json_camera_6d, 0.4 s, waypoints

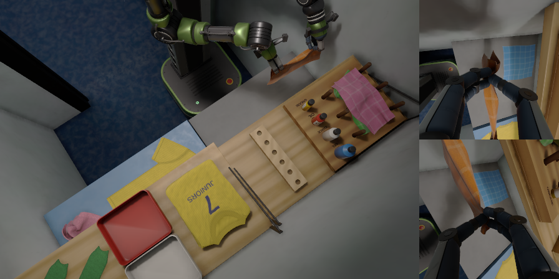R 273 -282 1126, 55 49 68, 19 72 -67, 0, tips 0 -11 143, 12 -1 145, -12 2 143. L 423 -378 1147, 24 30 92, 38 84 -38, 0, tips 0 7 142, 12 -4 145, -12 -4 144. Base. Camera 1376, 0 -19 -98
{"right": {"position": [0.273, -0.282, 1.126], "rotation": [0.818, -0.491, -0.300, 0.185, 0.718, -0.671], "gripper": 0.000, "thumb": [0.000, -0.011, 0.143], "index": [0.012, -0.001, 0.145], "middle": [-0.012, 0.002, 0.143]}, "left": {"position": [0.423, -0.378, 1.147], "rotation": [0.893, -0.441, -0.086, 0.381, 0.845, -0.377], "gripper": 0.000, "thumb": [0.000, 0.007, 0.142], "index": [0.012, -0.004, 0.145], "middle": [-0.012, -0.004, 0.144]}, "base": [0.000, 0.000, 0.000]}

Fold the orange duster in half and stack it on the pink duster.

{"right": {"position": [0.273, -0.286, 1.111], "rotation": [0.818, -0.491, -0.300, 0.185, 0.718, -0.672], "gripper": 0.000, "thumb": [0.000, 0.004, 0.136], "index": [0.012, -0.016, 0.137], "middle": [-0.012, -0.005, 0.140]}, "left": {"position": [0.423, -0.380, 1.132], "rotation": [0.893, -0.441, -0.086, 0.380, 0.845, -0.377], "gripper": 0.000, "thumb": [0.000, -0.004, 0.136], "index": [0.012, 0.007, 0.139], "middle": [-0.012, 0.005, 0.140]}, "base": [0.000, 0.000, 0.000]}
